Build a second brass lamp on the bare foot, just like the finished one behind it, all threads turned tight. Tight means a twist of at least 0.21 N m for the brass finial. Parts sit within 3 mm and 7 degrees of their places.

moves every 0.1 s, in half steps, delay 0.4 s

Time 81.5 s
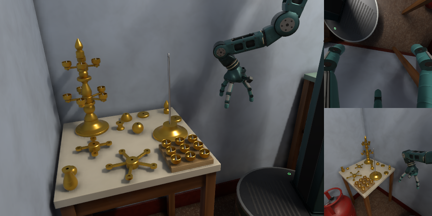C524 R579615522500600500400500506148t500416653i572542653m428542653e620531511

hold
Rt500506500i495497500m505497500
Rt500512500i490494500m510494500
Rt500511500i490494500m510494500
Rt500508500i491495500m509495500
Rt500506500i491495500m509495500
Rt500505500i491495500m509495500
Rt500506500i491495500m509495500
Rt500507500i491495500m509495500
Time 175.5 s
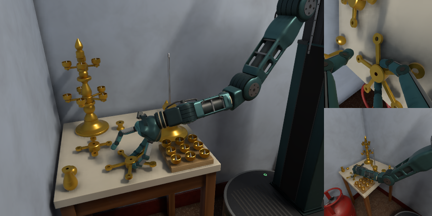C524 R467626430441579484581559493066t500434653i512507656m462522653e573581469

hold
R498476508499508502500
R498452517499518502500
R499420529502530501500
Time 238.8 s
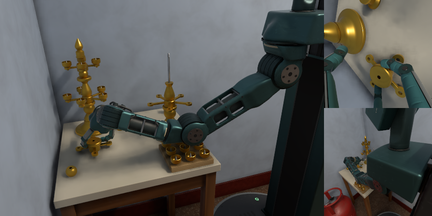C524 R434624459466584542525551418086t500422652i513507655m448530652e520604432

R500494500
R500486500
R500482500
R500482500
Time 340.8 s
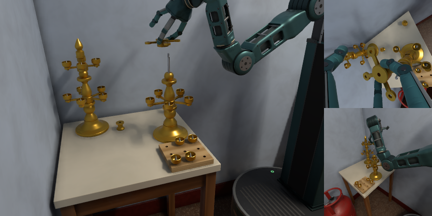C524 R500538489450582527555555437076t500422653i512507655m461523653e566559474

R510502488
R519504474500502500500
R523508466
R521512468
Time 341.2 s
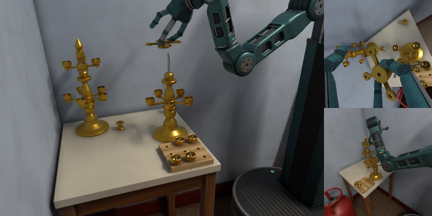C524 R500538489450582527555555437076t500422653i512507655m461523653e567559473

R512514482
R506514494
R500512502
R500512502
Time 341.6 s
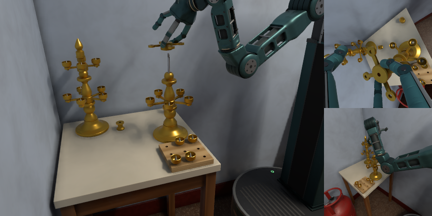C524 R504540483450582528555555437076t500422653i512507655m461523653e570561469

hold
hold
hold
R502522500
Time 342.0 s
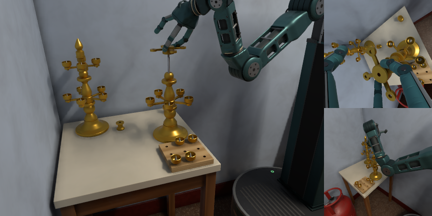C524 R504543483450582528555555437076t500422653i512507655m461523653e571563469

R502546500
R500566500
R500570500
R500558500
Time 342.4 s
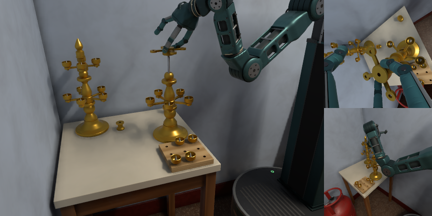C524 R504546482450582528555555437076t500422653i512507655m461523653e572564470

R502536500
R502514500
hold
hold
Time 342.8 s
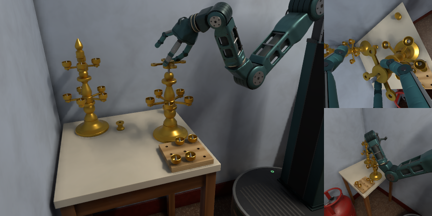C524 R504558482450582528555555437076t500422653i512507655m461523653e579573473

Ri506503501m487508500
Ri508505500m484509500
Rm484509500
R500502500i507504500m495503499
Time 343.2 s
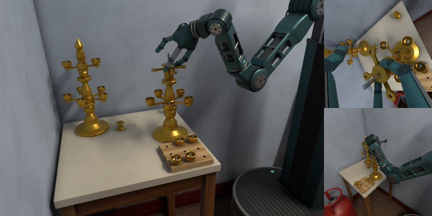C524 R504560482450582528555555437076t500422653i512507655m461523653e580574473

Ri502501501m503498500
Ri498499501m506496500
Ri495497500m505497500
Ri497498499
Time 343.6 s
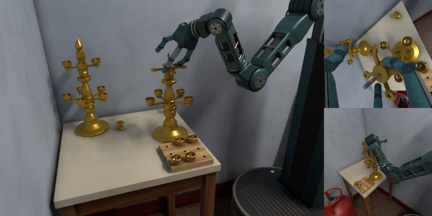C524 R504560482450582528555555437093t500422653i521512655m446531653e580574473

Ri499500498
hold
Ri501501498m500500499
hold
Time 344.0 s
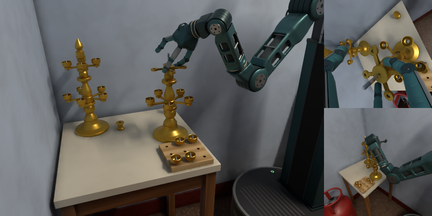C524 R504560482450582528555555437086t500422653i517510654m452528653e580574474

R500496500
R500482500
R502468498
R512466492
R524472486
R526476483494502504500i501500500
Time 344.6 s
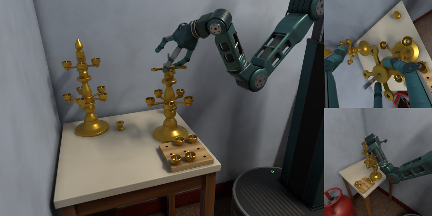C524 R504558482450582528555555437087t500422653i518510652m452528652e579574473

R522480482486504510500
R512480478472506519500
R503480474459506525500
R493480470451508529500
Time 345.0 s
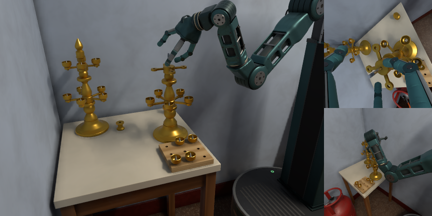C524 R508553480449582527554554436087t500422653i518511652m452528652e578571470

R487480466447508529500
R481480464447506529500
R475480463447506527500
R469482463445506525500
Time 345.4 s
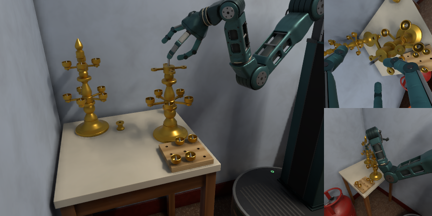C524 R509548474436577508542544420087t500422653i519511652m452528652e578571469

R467482463444504523500
R465482465442506519500
R465482467440506517500
R465482469440508513500
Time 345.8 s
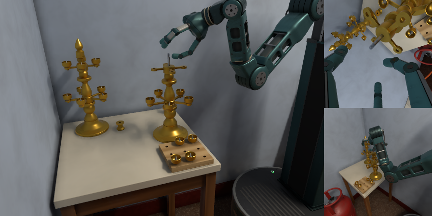C524 R502543465421559482531513406087t500422653i519511652m452528652e578572471

R467486471440508509500
R469488473440510507500
R470490477440510505500
R472494481440510503500
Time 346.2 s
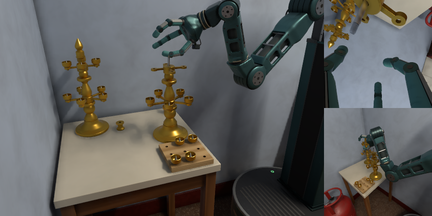C524 R496540458415541467527481406087t500422653i519511652m452528652e577572474

R472496483440512501500
R472500485440512497500
R472502489440512497500
R472508495440514497500
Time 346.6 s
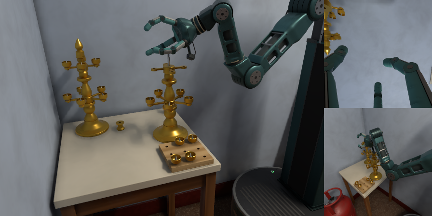C524 R489537453411521460523444420087t500422653i519511652m452528652e576572476

R472512497442514495500
R476510500448512495500
R480508502454510495500
R486508502466506497500
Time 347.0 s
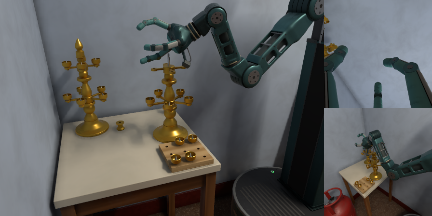C524 R483537451407506463515415449087t500422653i519511652m452528652e576572478

R490506502478504498500
hold
R498498500496500500500
hold
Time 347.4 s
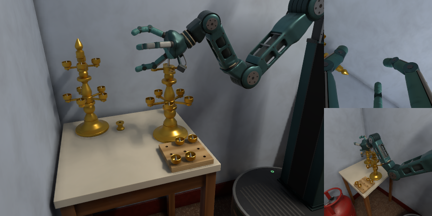C524 R479539451405497469510403479087t500422653i519511652m452528652e576574480

hold
B501500500
B509500500
B525500500
